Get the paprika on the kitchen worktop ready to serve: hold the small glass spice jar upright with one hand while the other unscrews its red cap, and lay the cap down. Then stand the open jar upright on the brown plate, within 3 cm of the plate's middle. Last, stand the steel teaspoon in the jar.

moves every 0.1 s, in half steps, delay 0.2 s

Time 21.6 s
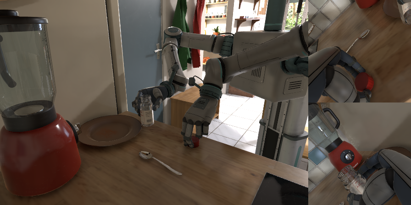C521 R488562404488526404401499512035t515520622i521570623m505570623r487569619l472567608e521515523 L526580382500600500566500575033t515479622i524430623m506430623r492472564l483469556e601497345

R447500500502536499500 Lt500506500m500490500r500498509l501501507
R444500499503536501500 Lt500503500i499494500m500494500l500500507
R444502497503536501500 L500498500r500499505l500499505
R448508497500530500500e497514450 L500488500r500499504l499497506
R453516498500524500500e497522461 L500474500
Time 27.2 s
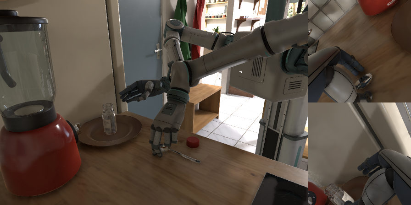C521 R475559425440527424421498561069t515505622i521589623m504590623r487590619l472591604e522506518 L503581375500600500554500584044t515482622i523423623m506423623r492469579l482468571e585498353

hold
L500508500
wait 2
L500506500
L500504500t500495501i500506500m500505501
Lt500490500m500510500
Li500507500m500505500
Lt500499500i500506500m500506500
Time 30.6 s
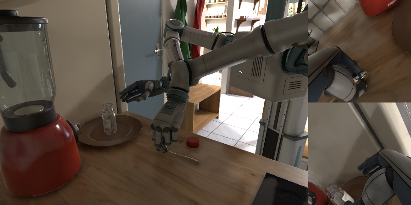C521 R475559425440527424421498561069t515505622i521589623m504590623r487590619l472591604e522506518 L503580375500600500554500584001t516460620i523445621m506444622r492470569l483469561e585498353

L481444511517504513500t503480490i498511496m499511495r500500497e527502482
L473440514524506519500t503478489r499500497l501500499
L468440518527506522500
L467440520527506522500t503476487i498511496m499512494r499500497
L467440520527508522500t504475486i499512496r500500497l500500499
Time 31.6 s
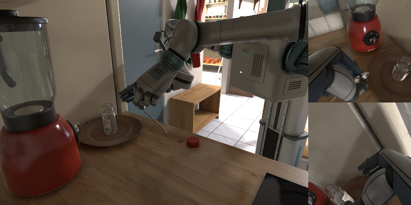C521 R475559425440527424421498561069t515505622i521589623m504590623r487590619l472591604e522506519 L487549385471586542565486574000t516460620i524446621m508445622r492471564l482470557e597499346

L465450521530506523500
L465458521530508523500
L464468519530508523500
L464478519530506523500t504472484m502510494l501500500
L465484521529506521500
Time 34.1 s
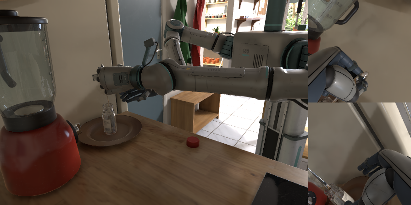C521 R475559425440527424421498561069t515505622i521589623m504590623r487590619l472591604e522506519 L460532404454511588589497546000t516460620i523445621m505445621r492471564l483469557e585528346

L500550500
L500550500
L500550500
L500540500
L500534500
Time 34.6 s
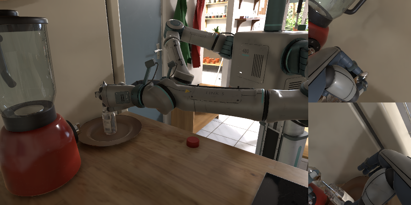C521 R475559425440527424421498561069t515505622i521589623m504590623r487590619l472591604e522506519 L460546404454511588589497546000t516460620i523445621m505445621r492471564l483469557e585539347

L500524500
L500516500
L500508500
hold
hold
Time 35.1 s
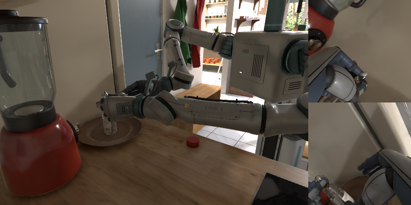C521 R475559425440527424421498561069t515505622i521589623m504590623r487590619l472591604e522506519 L460553404454511588589497546000t516460620i523445621m505445621r492471564l483469557e586547348

hold
Lt502484493i499504499m500506497
Lt500499500i500499500m500499500l499500500
Lt500502500i500498500m500498500l499500500
Lt500504500i500497501m500496500l501500500
Lt500510500i501487502m500489501r500500503l501500504
Lt500525500i500474501m500477501r500500507l501499505
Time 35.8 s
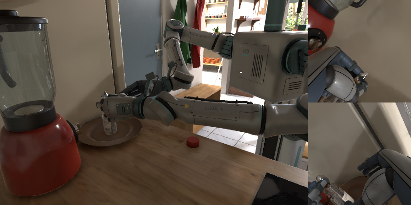C521 R475559425440527424421498561069t515505622i521589623m504590623r487590619l472591604e522506519 L460553404454511588589497546003t516462621i523444622m505444622r492471563l482469556e586547348

Lt499525501i500478501m500475501r500500506l500500506
Li500483499m501482500r500501506l500499509
Lr499500505l500500505
Lr499500505
L500498500t500511500i500489499m500489500l500499502
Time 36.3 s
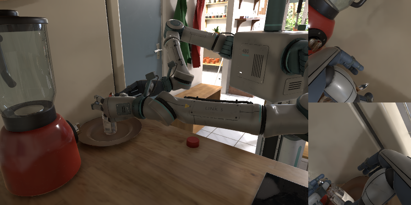C521 R475559425440527424421498561069t515505622i521589623m504590623r487590619l472591604e522506519 L460553404454511588589497546054t515487622i523419623m506417623r492471570l482469563e586547348

L500492500r500499502l500499502
L500488500r500499502l500499502
L500484500t500503500l500499502
L500480500r500498502l500500503
L500472500
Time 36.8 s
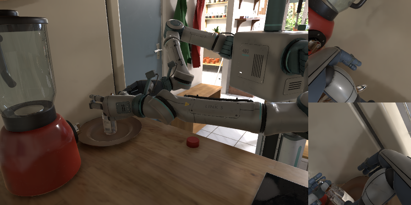C521 R475559425440527424421498561069t515505622i521589623m504590623r487590619l472591604e522506519 L459552404454510588589497546078t515499622i523406622m506406623r491470576l482468567e586546348

L500464500r500499501e498468494
L501454497e500464494
L509456488e509476490
L516458473e519492487
Re500508506 L522466456e531506485
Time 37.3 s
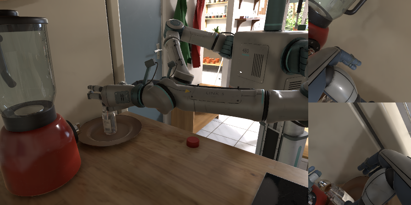C521 R475559425440527424421498561069t515505622i521589623m504590623r487590619l472591604e522506518 L459543404454510588589497546080t515500622i523405622m506405623r491469578l482468570e585538346

L530472440
L533480437
L531484444498502501500
L521490463
L507496485
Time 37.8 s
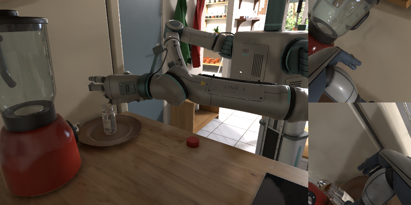C521 R475559425440527424421498561069t515505622i521589623m504590623r487590619l472591604e522507519 L466534391454511588588497547080t515500622i523405622m506405623r491469578l482468570e594539342

hold
L498500501
hold
hold
hold
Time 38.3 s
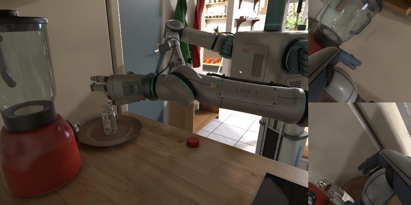C521 R475559425440527424421498561069t515505622i521589623m504590623r487590619l472591604e522507519 L469533386455511588589497546080t515500622i523405622m506405623r491469578l482468570e597540341

hold
hold
hold
hold
hold
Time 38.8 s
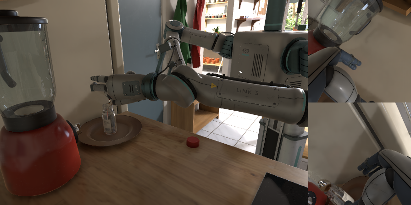C521 R475559425440527424421498561069t515505622i521589623m504590623r487590619l472591604e522507519 L469533386455511588589497546080t515500622i523405622m506405623r491469578l482468570e597540341

hold
hold
hold
hold
hold
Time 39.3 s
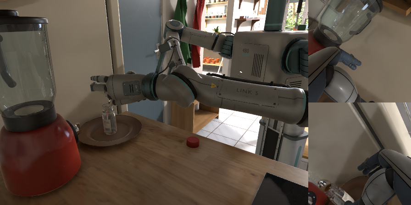C521 R475559425440527424421498561069t515505622i521589623m504590623r487590619l472591604e522507519 L469533386455511588589497546080t515500622i523405622m506405623r491469578l482468570e597540341

done
